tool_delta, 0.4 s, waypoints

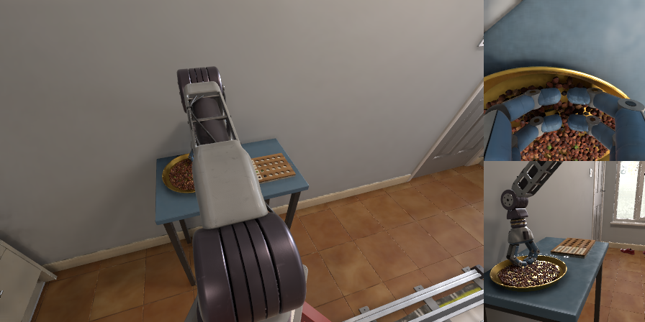R -194 701 767, -4 98 -18, 97 0 -22, 6, tips 18 -11 131, 18 11 131, -18 11 130, -18 -11 131. Head -69 42. Camera 707, 0 66 75, 100 0 0

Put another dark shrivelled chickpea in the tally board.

R500500502500499500497t500503500i500496500m500496500r500504500
